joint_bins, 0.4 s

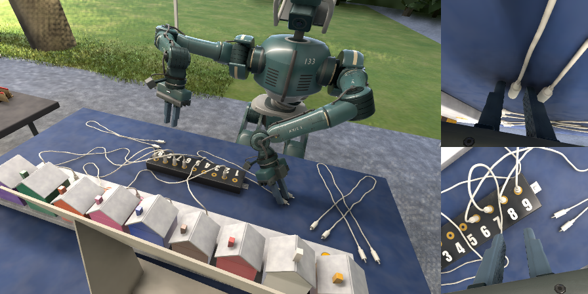R joints 120 67 -112 107 92 -86 58, 465 -355 173, 20 -8 -98, -34 -94 1, 24. L joints 94 -2 -119 74 76 -92 -41, 525 68 16, 30 55 -78, -88 48 0, 24. Torso joints 260. Base. Camera 1067 -26 597, -77 -19 -62, -29 96 7

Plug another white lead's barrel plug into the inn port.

128 128 128 128 128 128 128 55 130 130 129 132 128 128 130 0 128 128 128 128
